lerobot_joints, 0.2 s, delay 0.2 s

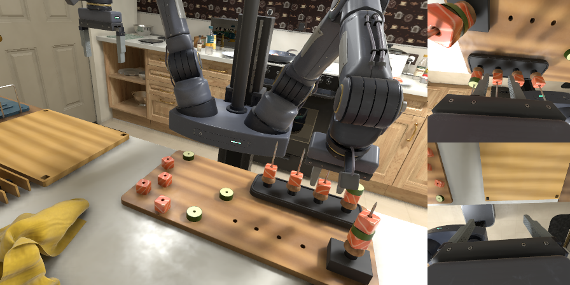R joints -18 -7 -23 103 -23 83 -2, 331 -339 262, 0 0 -100, 0 -100 0, 110. L joints 3 40 -9 73 -18 89 -7, 470 327 115, -41 3 -91, -6 -100 0, 42. Torso joints 521. Base. Camera 976 228 421, -85 -26 -46, -34 94 9
{"right_j1.pos": -18.0, "right_j2.pos": -7.3, "right_j3.pos": -22.5, "right_j4.pos": 102.6, "right_j5.pos": -23.0, "right_j6.pos": 83.1, "right_j7.pos": -1.7, "right_grip.pos": 100, "left_j1.pos": 3.0, "left_j2.pos": 40.0, "left_j3.pos": -9.4, "left_j4.pos": 72.6, "left_j5.pos": -18.2, "left_j6.pos": 88.9, "left_j7.pos": -6.5, "left_grip.pos": 38, "t1.pos": 521.5, "forward.pos": 0.0, "left.pos": 0.0, "turn_left.pos": 0.0}

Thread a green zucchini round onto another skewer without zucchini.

{"right_j1.pos": -18.0, "right_j2.pos": -7.3, "right_j3.pos": -22.5, "right_j4.pos": 102.6, "right_j5.pos": -23.0, "right_j6.pos": 83.1, "right_j7.pos": -1.8, "right_grip.pos": 100, "left_j1.pos": -5.4, "left_j2.pos": 44.2, "left_j3.pos": -6.9, "left_j4.pos": 75.4, "left_j5.pos": -15.0, "left_j6.pos": 85.6, "left_j7.pos": 4.8, "left_grip.pos": 38, "t1.pos": 521.5, "forward.pos": 0.0, "left.pos": 0.0, "turn_left.pos": 0.0}
